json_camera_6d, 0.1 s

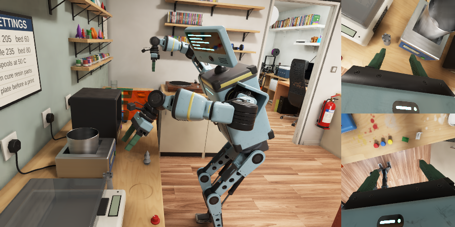R -136 -352 1648, -7 94 32, -9 -33 94, 110. L -171 115 816, -60 80 5, -36 -33 87, 66. Camera 543, 7 -94 -33
{"right": {"position": [-0.136, -0.352, 1.648], "rotation": [-0.993, -0.036, -0.113, -0.095, -0.330, 0.939], "gripper": 0.110}, "left": {"position": [-0.171, 0.115, 0.816], "rotation": [-0.711, -0.508, -0.486, -0.362, -0.329, 0.872], "gripper": 0.066}}

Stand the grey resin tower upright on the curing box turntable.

{"right": {"position": [-0.136, -0.352, 1.648], "rotation": [-0.993, -0.036, -0.113, -0.095, -0.331, 0.939], "gripper": 0.110}, "left": {"position": [-0.181, 0.157, 0.790], "rotation": [-0.676, -0.615, -0.407, -0.236, -0.343, 0.909], "gripper": 0.070}}
